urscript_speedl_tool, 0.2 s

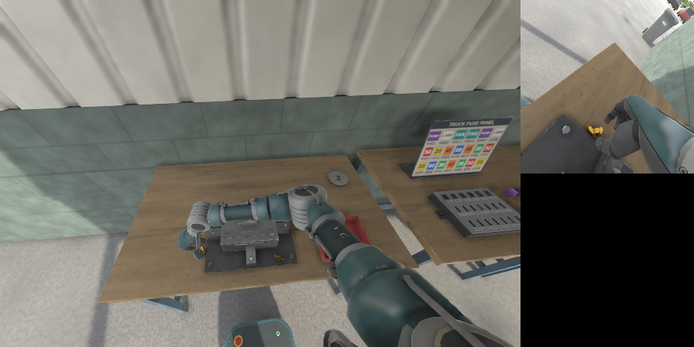R -239 694 253, 20 97 10, -96 21 -17, 17, tips 15 25 125, 15 69 125, 6 43 75, -10 41 66, -22 39 59. Base. Head -8 47. Camera 1568, 0 73 68, 100 0 0

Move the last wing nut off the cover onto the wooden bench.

speedl(in_tool([0.002, -0.003, 0.015, -0.06, -0.08, -0.70]), a=5)
rq_move(210)
set_thumb([0.000, 0.000, 0.000])
set_index([0.000, 0.000, 0.000])
set_middle([0.000, 0.000, 0.000])
set_ring([0.000, 0.000, 0.000])
set_little([0.000, 0.000, 0.000])
set_base([0.000, 0.000, 0.00])
set_head([0.00, 0.00])
